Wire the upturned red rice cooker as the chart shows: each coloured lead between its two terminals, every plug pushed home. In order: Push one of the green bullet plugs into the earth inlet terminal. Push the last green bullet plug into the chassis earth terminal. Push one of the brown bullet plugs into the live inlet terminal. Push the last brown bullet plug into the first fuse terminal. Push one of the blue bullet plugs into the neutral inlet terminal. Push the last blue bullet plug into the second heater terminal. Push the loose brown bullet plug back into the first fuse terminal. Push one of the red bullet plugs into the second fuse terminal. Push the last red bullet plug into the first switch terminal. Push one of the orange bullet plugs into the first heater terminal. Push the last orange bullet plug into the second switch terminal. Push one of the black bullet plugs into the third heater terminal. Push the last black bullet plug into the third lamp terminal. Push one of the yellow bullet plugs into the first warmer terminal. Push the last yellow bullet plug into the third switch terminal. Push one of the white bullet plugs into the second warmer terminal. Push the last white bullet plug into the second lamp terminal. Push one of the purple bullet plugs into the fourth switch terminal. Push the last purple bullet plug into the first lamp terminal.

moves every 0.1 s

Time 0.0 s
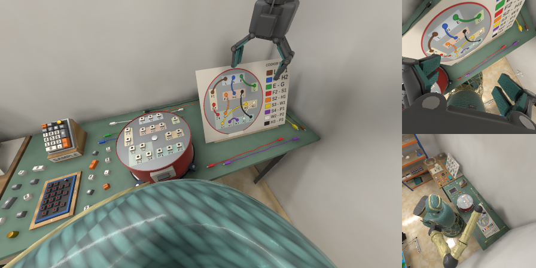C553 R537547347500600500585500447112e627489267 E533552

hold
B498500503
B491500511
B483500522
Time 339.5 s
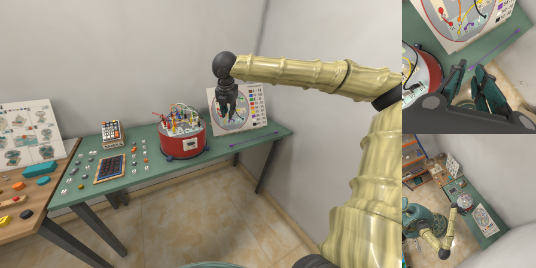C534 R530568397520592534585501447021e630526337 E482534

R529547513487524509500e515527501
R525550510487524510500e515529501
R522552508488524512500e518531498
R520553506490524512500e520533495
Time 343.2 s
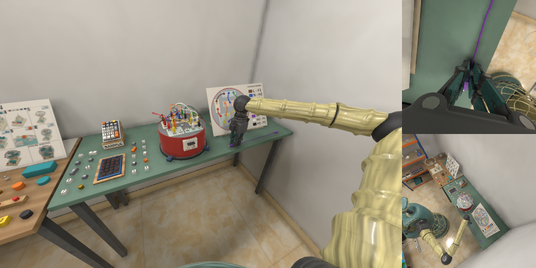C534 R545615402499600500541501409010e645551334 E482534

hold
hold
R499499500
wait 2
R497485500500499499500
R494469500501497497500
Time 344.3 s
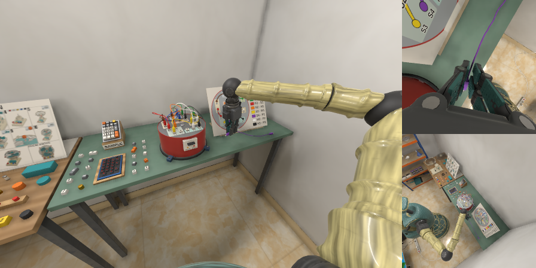C534 R536593403515598512561501421010e636539339 E482534

R474463500510481487500e472470511
R473465499511481488500e476472507
R472467495512481489500e479474504
R470469492512481490500e481476502
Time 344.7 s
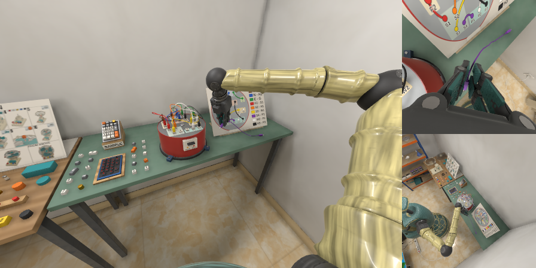C534 R524578402525590535581500442010e625526342 E482534

R469473489512481492500e484479501
R468475486511481494500e486481499
R466478482511480495500e488483498
R465481480511479496500e490486498
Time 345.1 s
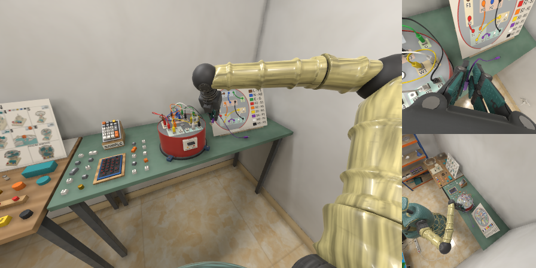C534 R510567395519580556595500468010e618518342 E482534

R465483478511479497500e492487498
R465485478511480498500e493489498
R464488479512480499500e493492499
R464492482513480500500e493495501
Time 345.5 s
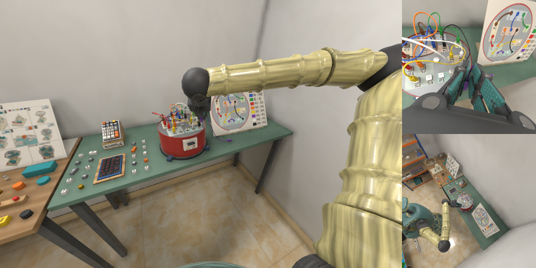C534 R495561385502568573600500498010e614513342 E482534

R465497486514481501500e493498504
R467502490514482501500e493502506
R468507495515484502500e494508510
R470510499515485504500e494512512
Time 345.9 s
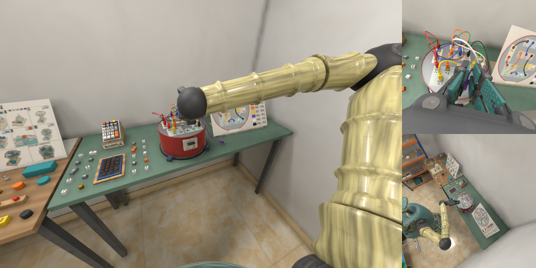C534 R481562381481551584597499523010e611513344 E482534

R473514504512487504500
R477516509508490503500
R484514511504494502500
R491510510502498501500
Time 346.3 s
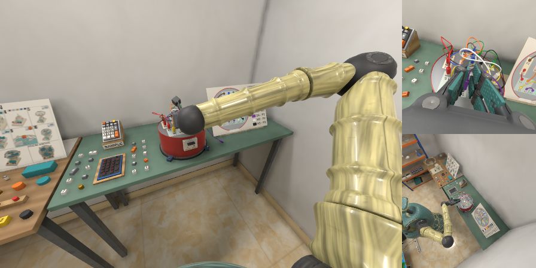C534 R472568385469541586594500534010e607517349 E482534

R496506505
R498502502
hold
hold
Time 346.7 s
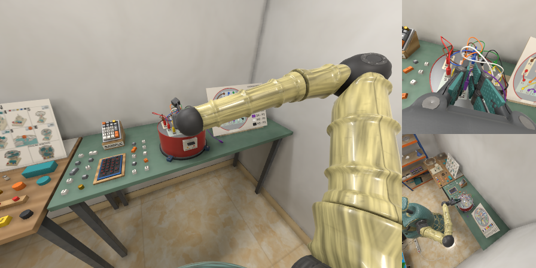C534 R471569386469541586594500534010e606518350 E482534

hold
hold
hold
hold
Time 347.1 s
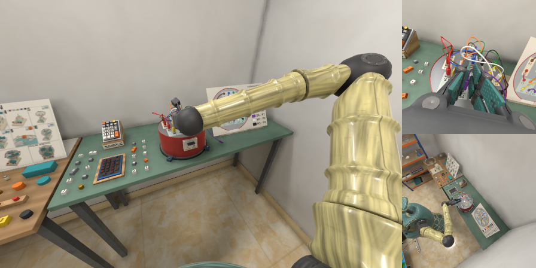C534 R471569386469541586594500534010e606518350 E482534

R498505506
R497510511
R498512508
R500509501
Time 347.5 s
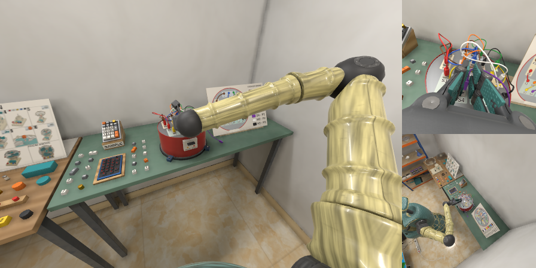C534 R471573389469541586594500534010e605520352 E482534

R501504496
R501502495
R502502493
R503503491
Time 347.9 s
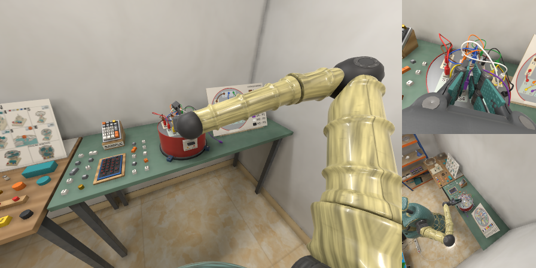C534 R471573388469539586594500534011e605520352 E482534

R503504491
R502505493498500500494
R501507496498500499495
R500509497498499499495
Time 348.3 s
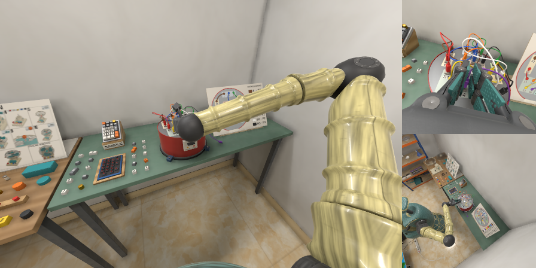C534 R472574386468539587594500534010e605520352 E482534

R500510498
R500510498498500499500
R500507499
R500507499
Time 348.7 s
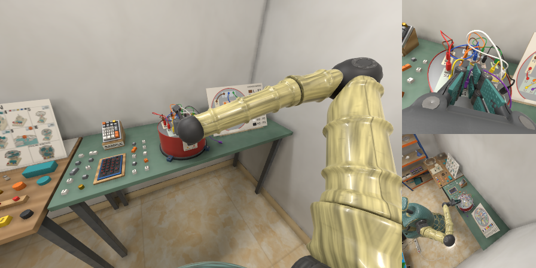C534 R472575386468538587594500534010e605521353 E482534

R500505499
R500503499
R500502499
hold
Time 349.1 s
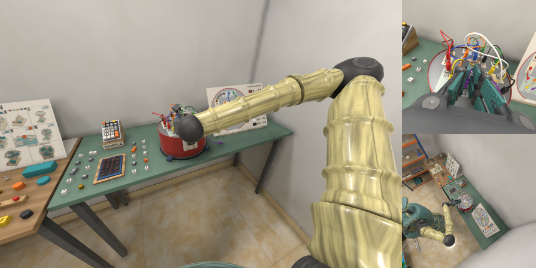C534 R472575386469539586594500534010e605520352 E482534

hold
hold
hold
hold
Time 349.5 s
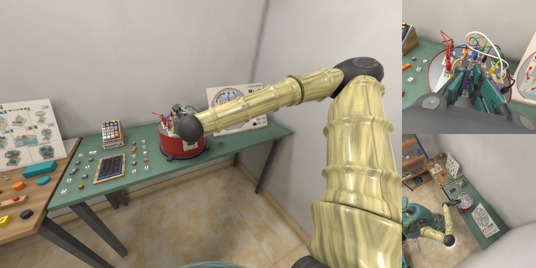C534 R472575386468539586594500534010e605520352 E482534

hold
hold
hold
hold
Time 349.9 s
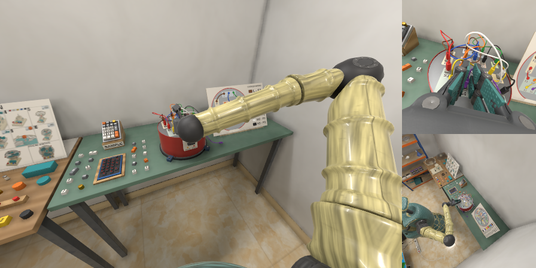C534 R472575386468539586594500534010e605520352 E482534

hold
hold
hold
hold
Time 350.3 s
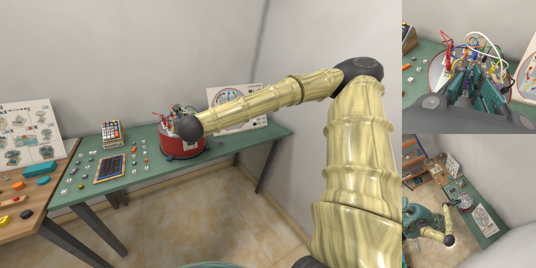C534 R472575386468539586594500534010e605520352 E482534

hold
hold
hold
hold
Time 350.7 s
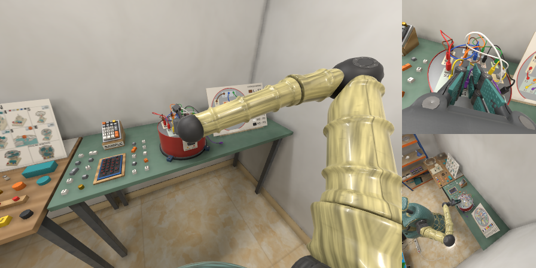C534 R472575386468539586594500534010e605520352 E482534

hold
hold
R500500500500500500500
hold
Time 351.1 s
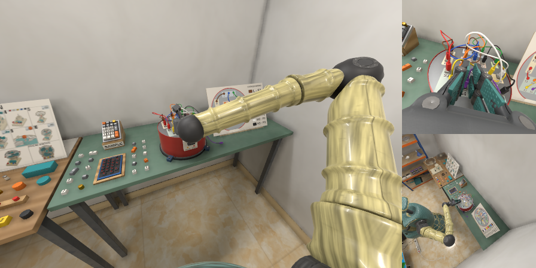C534 R472575386468539586594500534010e605520352 E482534

hold
hold
R500500500500500500510
R500500500500500500507
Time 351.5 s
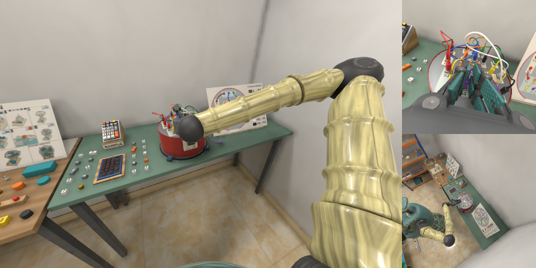C534 R472575386468539586594500534015e605520352 E482534

hold
hold
R500499498
R503492490498499499500
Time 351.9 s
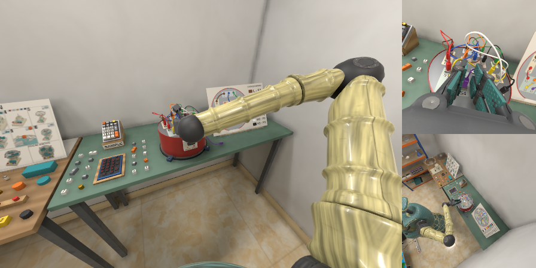C534 R472575385468540586594500535017e605520352 E482534

R506483480496498499500
R507476477491492496500
R507473482484485492500
R510471492480482490500e539500472
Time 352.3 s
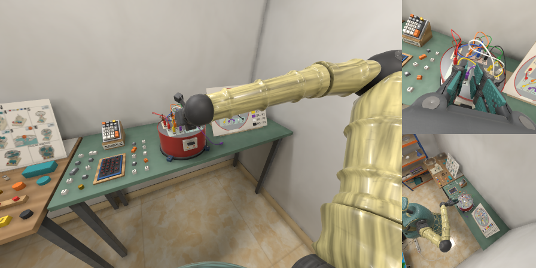C534 R475564377461556573588499548017e615516343 E482534

R513470501480481489523e533506478
R518475509481480488500e526509485
R523482514482480487500e518511493
R526489517483480486500e508511500
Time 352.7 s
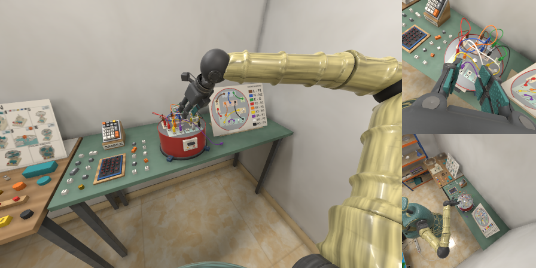C534 R484555381457580543570499571040e626519337 E482534

R527495519484480484500e499508506
R527498520485481482500e491504510
R527500519487481481500
R526504518489481481500
